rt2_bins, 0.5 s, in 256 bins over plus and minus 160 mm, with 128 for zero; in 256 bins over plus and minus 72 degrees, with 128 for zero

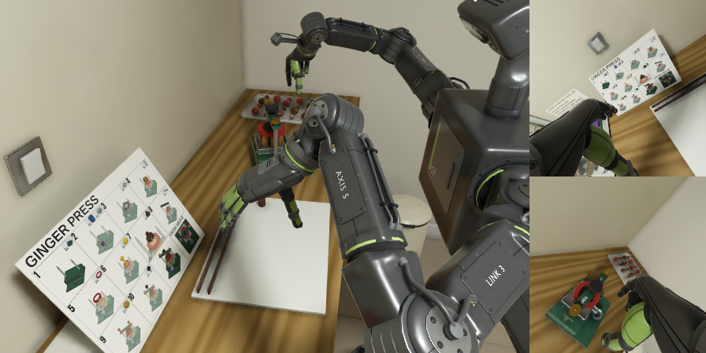R 426 -481 304, 1 1 -100, 36 -93 0, 47, tips 15 4 124, 15 89 126, 7 43 74, -10 40 66, -21 39 59. L 449 195 307, 0 0 -100, -100 0 0, 96, tips 15 12 123, 21 -106 124, 4 -106 125, -13 -107 122, -28 -104 102. Base. Camera 385 726 736, 9 -84 -54, -99 -11 -1

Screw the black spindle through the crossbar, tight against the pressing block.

1 128 128 128 128 128 128 129 128 128 128 128 128 128 128 128 128 128 128 128 128 128 128 128 128 128 128 128 128 0 128 128 128 128 128 128 128 128 128 128 128 128 128 128 128 128 128 128
